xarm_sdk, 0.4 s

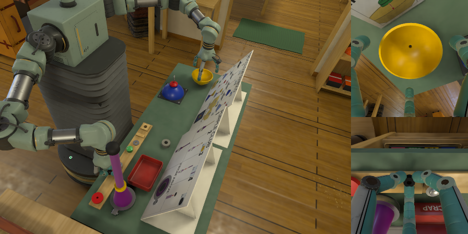R 430 -418 28, 0 0 -100, 49 87 -1, 12, tips 0 -14 146, 11 7 146, -13 7 146. L 577 302 84, 0 0 -100, 0 -100 0, 133, tips 0 75 146, 64 -37 147, -64 -37 147. Base. Camera 810 -808 915, -21 64 -74, 92 38 7
right.set_servo_cartesian([429.9, -417.6, 28.2, -179.7, -0.1, 150.5])
right.set_gripper_position(72)
right.move_thumb(0.0, -14.3, 146.0)
right.move_index(11.4, 6.9, 145.8)
right.move_middle(-12.8, 6.8, 146.0)
left.set_servo_cartesian([577.0, 302.2, 84.3, 180.0, 0.0, 0.1])
left.set_gripper_position(794)
left.move_thumb(0.0, 74.8, 146.3)
left.move_index(64.1, -37.1, 147.1)
left.move_middle(-64.4, -37.1, 146.9)
base.move(0.0, 0.0, 0.0)

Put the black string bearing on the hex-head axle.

right.set_servo_cartesian([433.9, -368.3, 64.3, -179.8, -0.2, 157.4])
right.set_gripper_position(2)
right.move_thumb(0.0, -11.9, 144.8)
right.move_index(6.8, 5.8, 143.7)
right.move_middle(-6.9, 4.8, 143.0)
left.set_servo_cartesian([576.9, 302.4, 84.4, 180.0, 0.0, 0.1])
left.set_gripper_position(797)
left.move_index(64.5, -37.2, 147.0)
left.move_middle(-64.8, -37.2, 146.8)
base.move(0.0, -0.1, 0.0)
